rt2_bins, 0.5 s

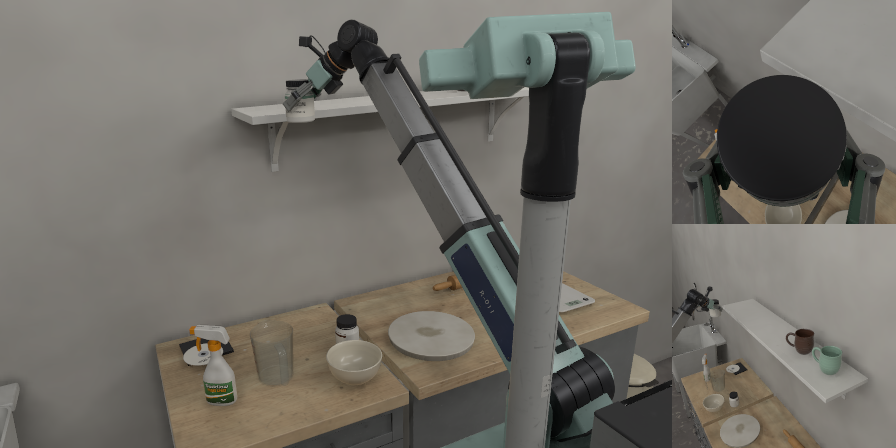R 779 180 752, 61 47 -64, 61 -79 0, 70. Camera -485 629 890, 87 -37 -33, -41 -91 -5

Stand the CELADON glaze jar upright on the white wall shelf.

0 195 99 154 129 128 133 95
